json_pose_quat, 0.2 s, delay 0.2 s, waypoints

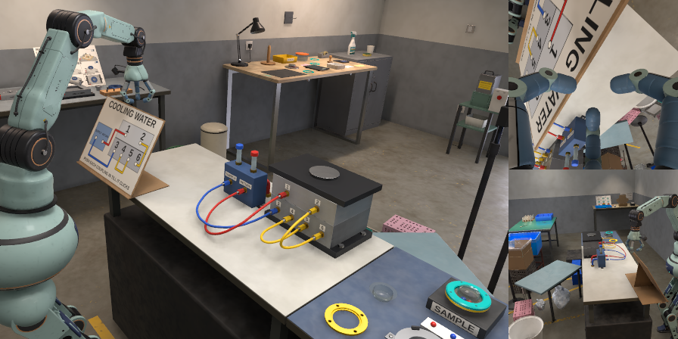R 486 282 1145, 5 0 -100, 100 6 5, 41, tips 0 -28 133, 25 14 133, -25 14 133. Base. Camera -312 -1240 1612, 64 66 -40, 74 -67 7
{"arm": {"position": [0.486, 0.282, 1.145], "rotation": [0.017, 0.684, 0.729, 0.019], "gripper": 0.041, "thumb": [0.000, -0.028, 0.133], "index": [0.025, 0.014, 0.133], "middle": [-0.025, 0.014, 0.133]}, "base": [0.000, 0.000, 0.000]}

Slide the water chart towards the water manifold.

{"arm": {"position": [0.472, 0.281, 1.115], "rotation": [-0.020, 0.686, 0.727, -0.018], "thumb": [0.000, -0.029, 0.132], "middle": [-0.024, 0.014, 0.132]}}
